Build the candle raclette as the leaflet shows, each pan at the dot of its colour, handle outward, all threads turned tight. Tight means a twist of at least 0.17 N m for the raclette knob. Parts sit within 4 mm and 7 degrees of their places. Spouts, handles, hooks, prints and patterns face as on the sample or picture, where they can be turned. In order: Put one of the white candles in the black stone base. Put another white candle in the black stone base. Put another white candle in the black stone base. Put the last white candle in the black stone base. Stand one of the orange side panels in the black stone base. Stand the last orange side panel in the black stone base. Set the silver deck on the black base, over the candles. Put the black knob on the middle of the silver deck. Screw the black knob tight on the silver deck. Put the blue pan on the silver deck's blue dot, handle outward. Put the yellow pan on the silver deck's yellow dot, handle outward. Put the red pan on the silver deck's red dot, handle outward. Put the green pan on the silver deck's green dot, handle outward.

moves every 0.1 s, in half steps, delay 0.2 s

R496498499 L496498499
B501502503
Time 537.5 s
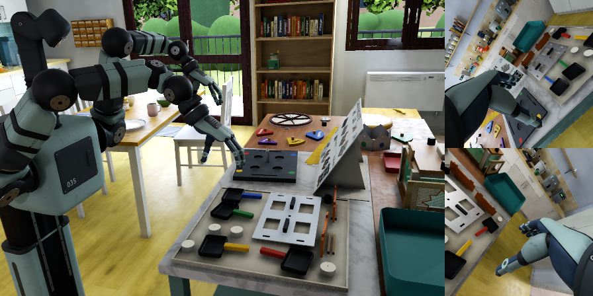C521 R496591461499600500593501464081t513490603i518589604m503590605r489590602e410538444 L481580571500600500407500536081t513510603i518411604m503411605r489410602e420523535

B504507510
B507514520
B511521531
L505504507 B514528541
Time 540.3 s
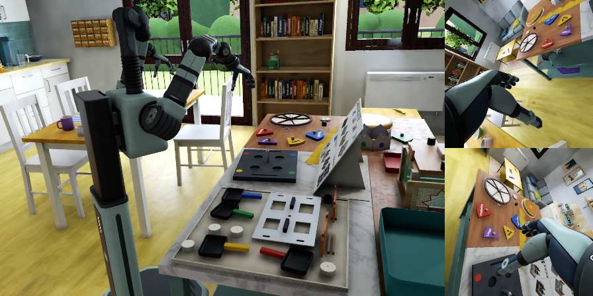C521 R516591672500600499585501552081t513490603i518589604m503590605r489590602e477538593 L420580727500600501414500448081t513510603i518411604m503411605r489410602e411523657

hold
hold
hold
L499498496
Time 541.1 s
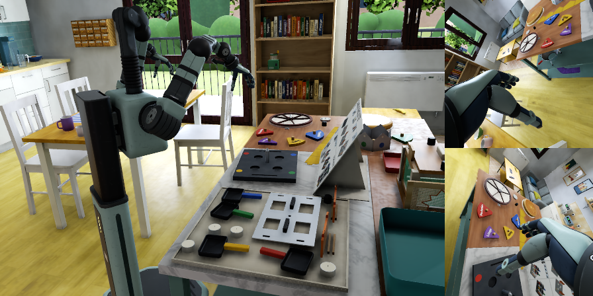C521 R516591672500600499585501552081t513490603i518589604m503590605r489585603e477538594 L420580728500600500414500448081t513510603i518411604m503411605r489410602e411523658

Rr501477462
Rr501495479
hold
Rr501500495
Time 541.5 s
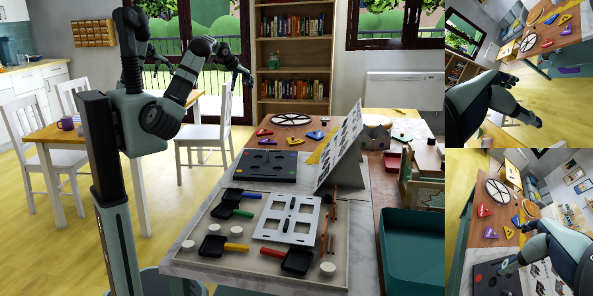C521 R516591672500600499585501552081t513490603i520589604m505590605r491533562e477538594 L420580728500600500414500448081t513510603i518411604m503411605r489410602e411523658

Rr500501496e493498503
R498498498e479490501
Re469484501
Re467484501
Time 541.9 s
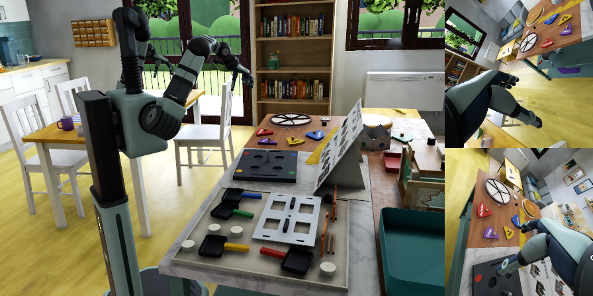C521 R516591673500600499585501552081t513489603i520589604m505590605r492534556e476538594 L420580728500600500414500448081t513510603i518411604m503411605r489410602e411523658

Re469486503
Re468488505
R506500491t500503501i500494501m500497500e477492501
R520502476500504500500t500506501i500492501m500493500e497496493
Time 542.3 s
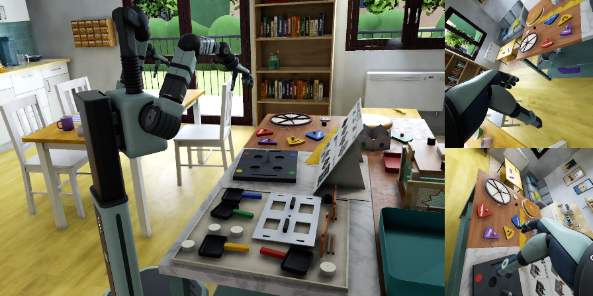C521 R516591673500600499585501552081t513489603i520589604m505590605r491534555e469534594 L420580728500600500414500448081t513510603i518411604m503411605r489410602e411523658

R538506457500506500500t500509501m500491500e517496481
R559510437502510500500i500495500m500494500
R569514421502512500500t500505500i500495500m500495500
R569518413500514500500i500499500m500499500
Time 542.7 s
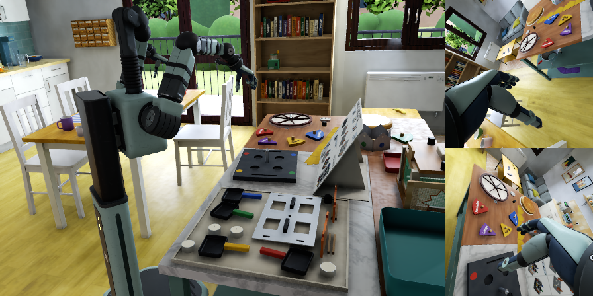C521 R522592667500600499587501550072t513497605i520581605m505582605r491534555e467532592 L420580728500600500414500448081t513510603i518411604m503411605r489410602e411523658

R565518410500514500500t500509501i500496501m500495500
R561518409500514498500t500501500i500499500m500499500
R556520406500514498500t500503500m500498500
R550520403500514500500t500512500i500495500m500494500r500500498
